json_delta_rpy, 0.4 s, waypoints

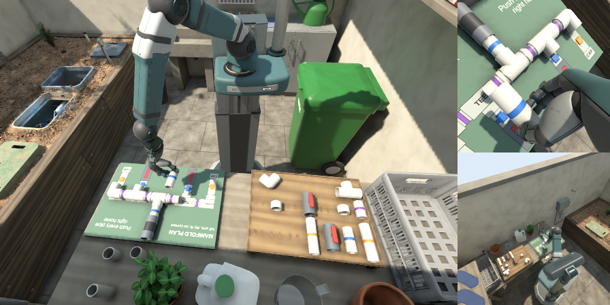R 417 -292 1016, 6 60 -80, -8 -79 -60, 27, tips 15 26 124, 23 69 125, 6 67 126. Base. Camera 877 -55 1732, -61 0 -79, 2 100 -2

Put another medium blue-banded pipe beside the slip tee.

{"arm": {"position": {"x": -58.3, "y": -128.9, "z": -12.1}, "rotation": {"roll": -0.1, "pitch": 0.1, "yaw": 2.4}, "grip": 0.13, "thumb": {"thumb_x": 0.6, "thumb_y": 18.5, "thumb_z": -5.1}, "index": {"index_x": -1.0, "index_y": -9.2, "index_z": -2.5}, "middle": {"middle_x": -0.3, "middle_y": -9.9, "middle_z": -3.4}}}
